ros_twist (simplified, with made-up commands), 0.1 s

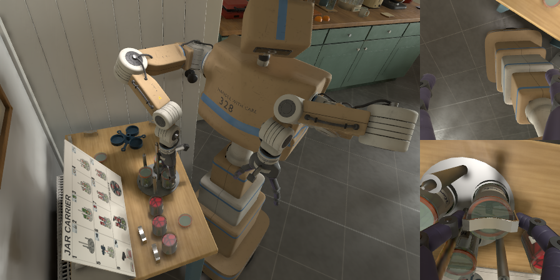R 325 -151 82, 0 -1 -100, 43 90 -1, 53, tips 0 -35 145, 0 35 146. L 295 197 273, 0 0 -100, -1 -100 0, 126, tips 0 75 146, 0 -74 147. Base. Camera 817 322 955, -61 -37 -70, -60 79 10

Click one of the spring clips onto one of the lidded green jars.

right_twist: {linear: {x: 0.000, y: 0.000, z: 0.000}, angular: {x: 0.00, y: 0.00, z: 0.00}}
right_gripper: {position: 0.035}
right_thumb: {thumb_x: 0.000, thumb_y: -0.190, thumb_z: 0.040}
right_index: {index_x: 0.000, index_y: 0.250, index_z: 0.070}
left_twist: {linear: {x: 0.000, y: 0.000, z: 0.000}, angular: {x: 0.00, y: 0.00, z: 0.00}}
left_gripper: {position: 0.126}
left_thumb: {thumb_x: 0.000, thumb_y: 0.000, thumb_z: 0.000}
left_index: {index_x: 0.000, index_y: 0.000, index_z: 0.000}
cmd_vel: {linear: {x: 0.000, y: 0.000}, angular: {z: 0.00}}
